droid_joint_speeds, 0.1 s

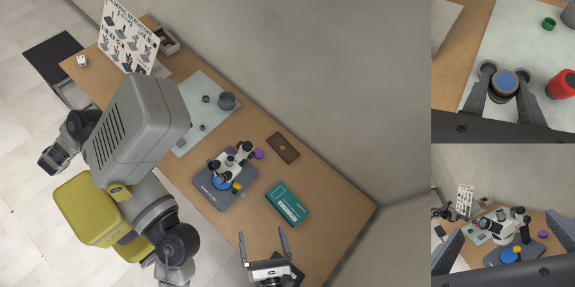R joints 122 140 -113 122 -29 73 -77, 253 -348 360, 55 83 -7, 83 -56 -1, 110. L joints -40 18 24 128 -151 42 0, 331 382 94, 78 9 -62, 11 -99 0, 35. Torso joints 455. Base. Camera 45 -296 1170, 33 28 -90, 75 -65 7

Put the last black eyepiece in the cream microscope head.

[0.00, 0.00, 0.00, 0.00, 0.00, 0.00, 0.00, 0.00, 0.14, 0.09, -0.08, 0.02, -0.03, 0.17, 0.00, 1.00, 0.000, 0.000, 0.000, 0.00]
